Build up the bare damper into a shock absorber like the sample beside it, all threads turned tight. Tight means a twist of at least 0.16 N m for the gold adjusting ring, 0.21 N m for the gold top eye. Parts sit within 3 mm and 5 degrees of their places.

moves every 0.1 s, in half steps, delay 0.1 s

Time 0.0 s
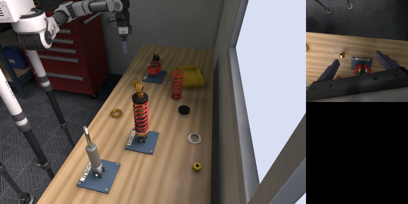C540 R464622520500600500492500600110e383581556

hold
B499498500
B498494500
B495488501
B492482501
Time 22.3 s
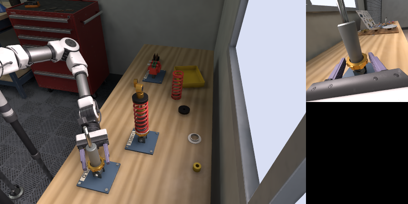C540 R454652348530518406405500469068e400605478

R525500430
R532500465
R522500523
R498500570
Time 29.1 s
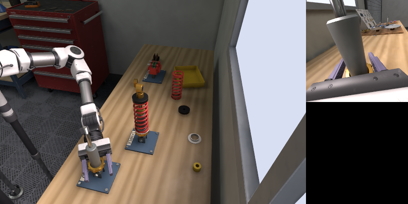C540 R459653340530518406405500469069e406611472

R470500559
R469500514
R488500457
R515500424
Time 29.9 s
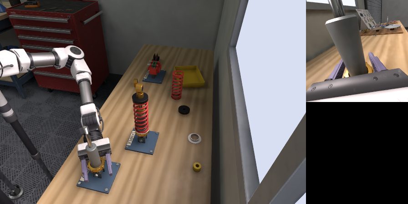C540 R459653340530518406405500469070e406612472

R471502562
R467500520
R485500458
R513500424
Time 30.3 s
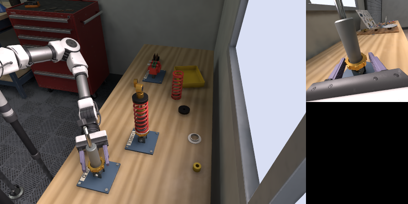C540 R454653348531518407405500469069e401604478

R529500438
R532500482
R512500543e508442514
R488500574
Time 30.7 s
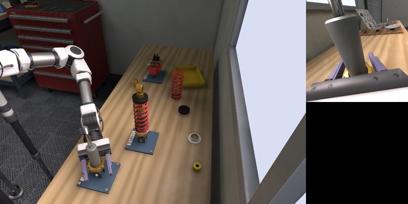C540 R459653340530518406405500469070e406611472

R469500561
R466500522
R480502478506498502500
R505506457515492505500
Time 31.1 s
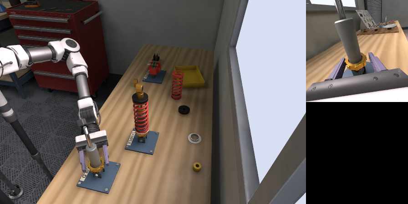C540 R454653348531518407405500468069e401605478

R515506465524484509500e445632476
R518506485531476514460e433646463
R515506499532472516460e448620456
R511506506529476515460e478576460
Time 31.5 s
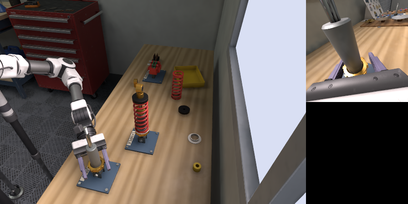C540 R457655344541536416410500456068e391628474

R502504505516494508500e507512486
R497502501508512503500
R489502496502526501460
R489502496500532500490
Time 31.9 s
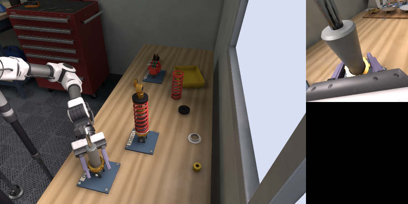C540 R458655345540547422411500454059e391633470

R491502497499534502490
R492502497499532502490e577362505
R496502499500528500500e553408494
R496502499501528498500e521480490
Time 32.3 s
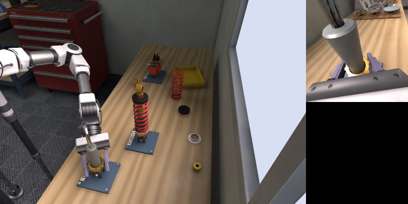C540 R455655344520547414403499477059e407605474

R496500499501528498500e497536490
R498500499499528497500
R500500500498520499500
hold
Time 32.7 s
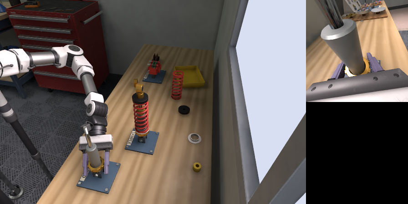C540 R454655343506547412400500493058e406610472

hold
R505500504
hold
R505500504501502498500
R503500503501512498500
R501500504500522500500
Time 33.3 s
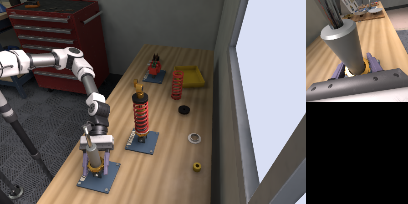C540 R454655343504547412400500496057e406613472

R501500504500522500500
R502500505498520499500
hold
hold
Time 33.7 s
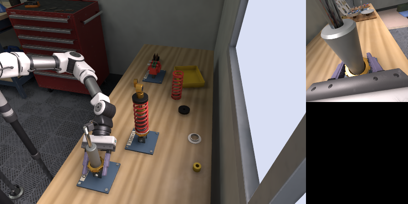C540 R453655343492547412400500509058e406617469

hold
R500500500500500500500
hold
hold
hold
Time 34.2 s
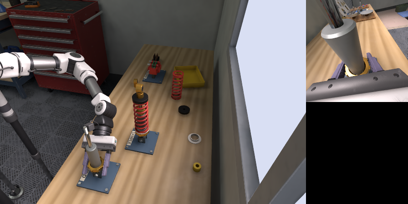C540 R453655343492547412400500509057e406618469

R502500501500500500512
hold
hold
hold
hold
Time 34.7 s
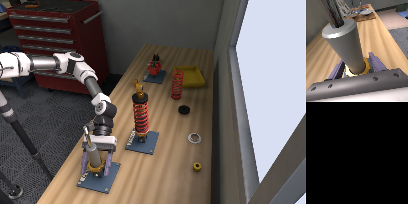C540 R453655343492547412400500509069e406618469

hold
R501500504500500500518
R505498517500502500500
R508490531
R508480541
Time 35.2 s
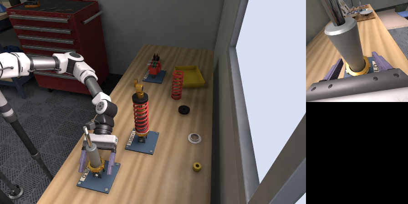C540 R453655345491547412401500510087e406618470

R507466545503498499500
R504446542503496499500
R502424530503494499500
R498402510502492501500
